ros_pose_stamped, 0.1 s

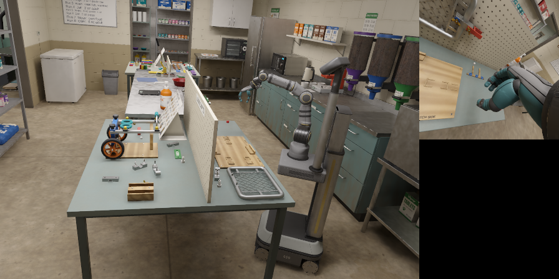R 487 2 295, 0 0 -100, 100 -9 0, 31, tips 12 17 104, 18 61 105, 3 61 105. Base. Camera 160 2033 831, 24 -89 -38, -95 -29 8
pose: {position: {x: 0.4873, y: 0.0024, z: 0.2947}, orientation: {x: -0.739, y: -0.674, z: -0.001, w: 0.001}}
gripper: {position: 0.0307}
thumb: {thumb_x: 0.0125, thumb_y: 0.0174, thumb_z: 0.1044}
index: {index_x: 0.0180, index_y: 0.0606, index_z: 0.1052}
middle: {middle_x: 0.0032, middle_y: 0.0607, middle_z: 0.1048}
base: {forward: 0.0000, left: 0.0000, turn_left: 0.000}

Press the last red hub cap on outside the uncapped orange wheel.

pose: {position: {x: 0.4867, y: 0.0019, z: 0.2950}, orientation: {x: -0.739, y: -0.674, z: -0.001, w: 0.001}}
gripper: {position: 0.0310}
thumb: {thumb_x: 0.0125, thumb_y: 0.0175, thumb_z: 0.1044}
middle: {middle_x: 0.0033, middle_y: 0.0604, middle_z: 0.1048}
base: {forward: 0.0259, left: -0.0430, turn_left: 0.005}
